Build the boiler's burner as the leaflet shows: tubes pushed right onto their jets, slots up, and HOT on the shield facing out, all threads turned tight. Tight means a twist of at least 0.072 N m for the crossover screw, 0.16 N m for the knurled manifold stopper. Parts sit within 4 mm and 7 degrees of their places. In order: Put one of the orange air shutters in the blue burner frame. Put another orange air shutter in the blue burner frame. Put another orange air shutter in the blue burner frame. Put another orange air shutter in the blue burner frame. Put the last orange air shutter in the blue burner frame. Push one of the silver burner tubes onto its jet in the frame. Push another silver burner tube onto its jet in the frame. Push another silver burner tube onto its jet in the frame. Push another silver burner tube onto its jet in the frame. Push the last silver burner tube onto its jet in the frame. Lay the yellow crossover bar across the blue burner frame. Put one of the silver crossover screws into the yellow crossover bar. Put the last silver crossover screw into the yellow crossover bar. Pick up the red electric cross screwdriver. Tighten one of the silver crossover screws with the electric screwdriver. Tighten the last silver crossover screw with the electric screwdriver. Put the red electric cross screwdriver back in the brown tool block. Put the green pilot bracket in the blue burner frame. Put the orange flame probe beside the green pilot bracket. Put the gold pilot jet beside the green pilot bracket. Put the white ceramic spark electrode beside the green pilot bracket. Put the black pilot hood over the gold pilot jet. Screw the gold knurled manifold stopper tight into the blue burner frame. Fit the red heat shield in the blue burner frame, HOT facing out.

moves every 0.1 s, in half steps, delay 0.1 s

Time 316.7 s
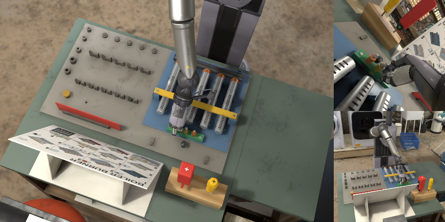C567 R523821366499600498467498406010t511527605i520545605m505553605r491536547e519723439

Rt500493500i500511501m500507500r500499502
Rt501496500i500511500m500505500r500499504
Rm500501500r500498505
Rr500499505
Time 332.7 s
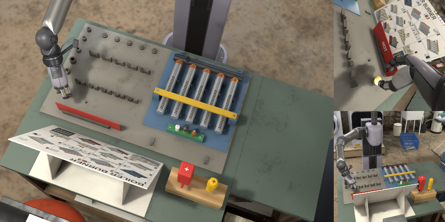C567 R422815399500600500526500403038t512514604i520564605m505565605r491534556e445755486

hold
hold
R501500502500500500500
hold
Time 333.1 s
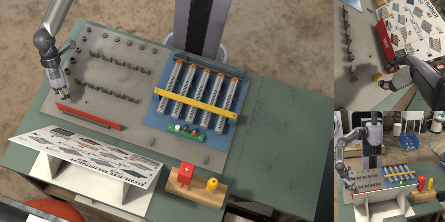C567 R421817400500600500527500404038t512514604i520564605m505565605r491534556e445756485

hold
hold
R502504501
R501514502
R503530503
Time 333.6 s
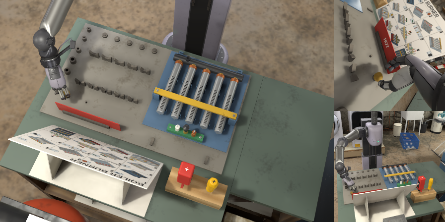C567 R421818400500600500527500404038t512514604i520564605m505565605r491534556e445756485

R503540503
R503540503
R504532501
R502518501
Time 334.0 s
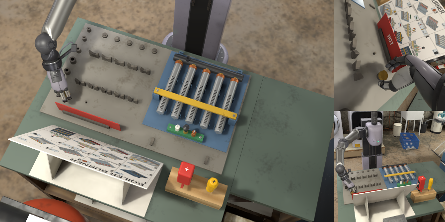C567 R421824400500600500527500404038t512514604i520564605m505565605r491534556e446760484

R502508501
hold
hold
hold
Rt501504500i500497500m500497500
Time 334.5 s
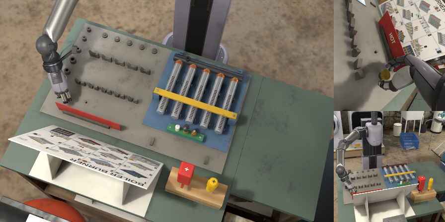C567 R421825400500600500527500404038t512514604i520564605m505565605r491534556e446761484

Rt501505500m500496500
Ri500496500m500496500
Rt500504500i500496500m500496500
Rt500503500m500496500
Rt500503500i500497500m500496500
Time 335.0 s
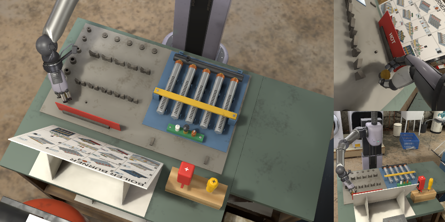C567 R421825400500600500527500404027t513520604i520559605m505559605r491534556e446761484

Rt500503500i500497500m501496500
Rt500503500m501496500
Rt500498500i500497500m500501500
Ri500497501
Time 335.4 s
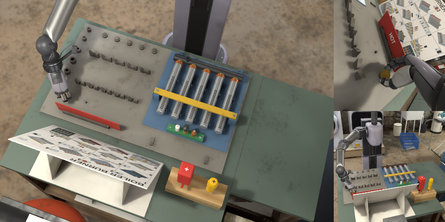C567 R421825400500600500527500404024t513521604i520556605m506557605r491534556e446761484

Ri500497501
Rt500505499i500500499m500497499
Rt501512497i499497498m500494498r500500498
Rt501511498i499498499
